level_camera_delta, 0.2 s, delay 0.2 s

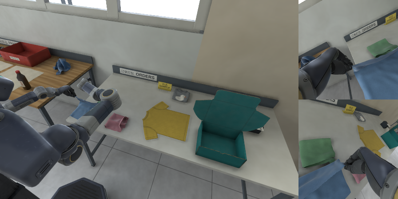R -317 807 856, -13 99 7, 95 10 30, 0, tips 15 43 125, 21 51 126, 4 47 126, -12 47 121, -28 49 110. L -576 809 941, 37 90 25, -31 37 -88, 0, tips 15 -42 125, 22 -51 126, 4 -50 125, -12 -47 122, -28 -49 109. Base. Camera 923, 2 66 75, 100 -4 0

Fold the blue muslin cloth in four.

R490512473507496495500t501509497i499493498m500497498r500501500l500501500 L492512474502500499501t501488496i499508497m500502499r500499500l500500500 B500500500
